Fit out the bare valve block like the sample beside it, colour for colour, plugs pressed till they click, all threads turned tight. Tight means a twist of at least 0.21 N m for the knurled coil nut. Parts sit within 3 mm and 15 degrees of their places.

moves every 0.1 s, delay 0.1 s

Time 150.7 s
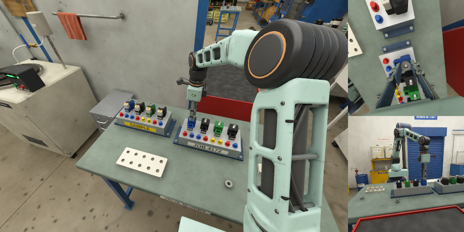C543 R523623384500600500529500596029e542521305 E517544

R501500501500505500500
R501500501500526500500
R500500501500546499500
R500499501500554499500
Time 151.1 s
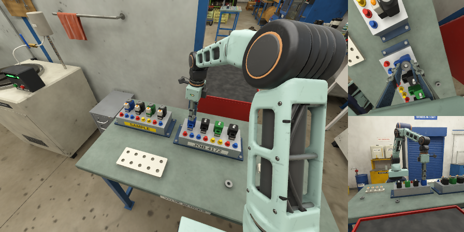C543 R523623384500600500552500585029e541521305 E517544

R500499501500556499500
R500499501501556499500
R500499501501556499500
R500499501501555499500
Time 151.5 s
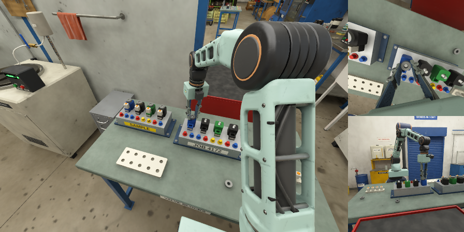C543 R524624384500600499598500518029e535521305 E517544

R500499501501555499500
R500499501501555499500
R500499501500555499500
R500498501500556499500
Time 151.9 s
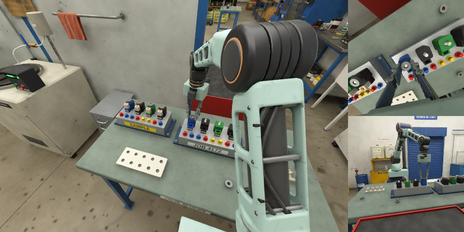C543 R524624384500600500580500440029e530521304 E517544

R500498501500556499500
R499498501501556499500
R499498501501555499500
R500500500500495500500
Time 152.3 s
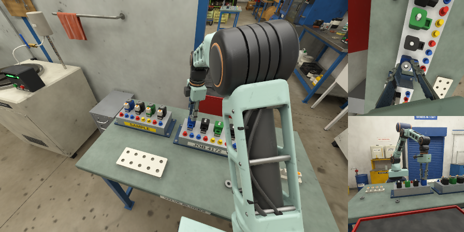C543 R524624384500600499520499402030e525521304 E517544

hold
hold
hold
R500501500500501500500
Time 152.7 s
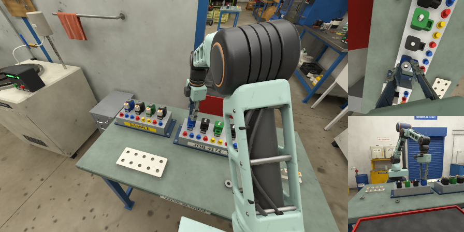C543 R524624384500600499524499403029e526521304 E517544

R500501500500501500490
R500501500500503500500
R500501500500505500500
hold
R500501500500503500500
